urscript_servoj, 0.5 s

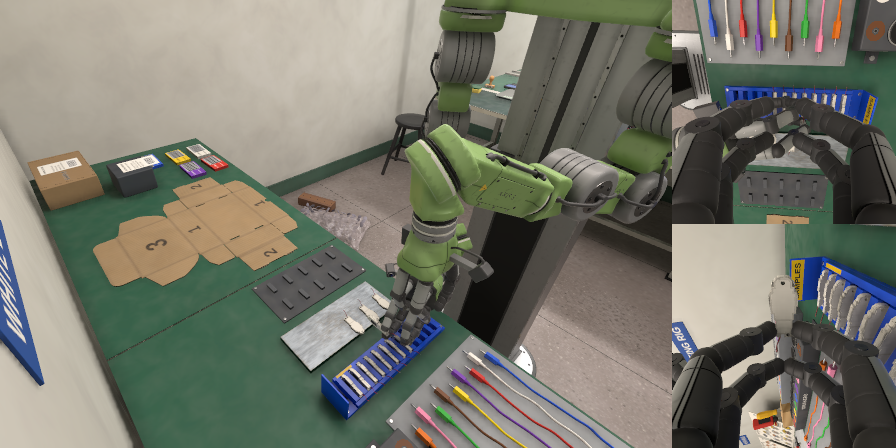R joints -41 -13 7 107 118 40 44, 533 49 97, 95 24 -21, -22 -1 -98, 10, tips 19 -13 146, 18 14 146, -18 6 144, -18 -6 144. L joints -16 3 90 20 104 164 -59, 517 79 188, -6 5 -100, 100 0 -6, 18, tips 18 17 146, 18 -16 146, -18 -17 147, -18 16 147. Torso joints 661. Base. Camera 897 277 636, -55 -60 -59, -75 66 2
servoj([-0.7179, -0.2348, 0.1184, 1.8616, 2.0680, 0.7030, 0.7658]) # right
rq_move(234) # right
set_thumb([0.019, -0.013, 0.146]) # right
set_index([0.018, 0.014, 0.146]) # right
set_middle([-0.018, 0.006, 0.144]) # right
set_ring([-0.018, -0.006, 0.144]) # right
servoj([-0.2858, 0.0593, 1.5793, 0.3540, 1.8079, 2.8595, -1.0270]) # left
rq_move(219) # left
set_thumb([0.018, 0.017, 0.146]) # left
set_index([0.018, -0.016, 0.146]) # left
set_middle([-0.018, -0.017, 0.147]) # left
set_ring([-0.018, 0.016, 0.147]) # left
set_torso([0.661])
set_base([0.000, 0.000, 0.0000])

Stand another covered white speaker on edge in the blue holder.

servoj([-0.7172, -0.2396, 0.1252, 1.8551, 2.0608, 0.6925, 0.7749]) # right
rq_move(255) # right
set_thumb([0.019, -0.004, 0.142]) # right
set_index([0.018, 0.001, 0.141]) # right
set_middle([-0.018, 0.001, 0.141]) # right
set_ring([-0.018, -0.001, 0.141]) # right
servoj([-0.4886, 0.6917, 0.8459, 0.2411, 1.8198, 2.7886, -0.7897]) # left
set_thumb([0.018, 0.016, 0.146]) # left
set_index([0.018, -0.017, 0.146]) # left
set_ring([-0.018, 0.017, 0.147]) # left
set_base([0.000, 0.000, -0.0001])
